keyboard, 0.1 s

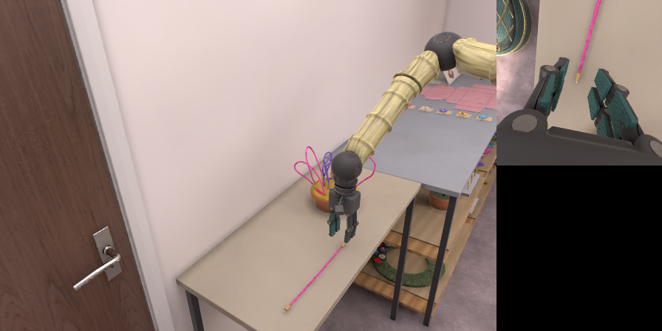R 239 772 952, -2 100 -2, -75 0 66, 40. Base. Camera 847, -4 48 88, 100 8 0

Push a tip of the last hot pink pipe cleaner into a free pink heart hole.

> f3
